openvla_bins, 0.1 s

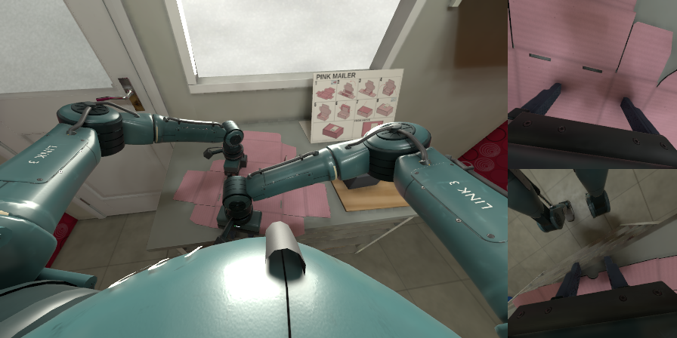R -37 204 514, 0 72 69, -98 -13 14, 44. L -69 32 665, -1 66 75, 13 -74 66, 110. Base. Head 7 49. Camera 533, 0 -66 -75

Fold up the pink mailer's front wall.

129 125 128 128 128 128 102 126 129 127 128 128 128 255 128 128 128 128 128
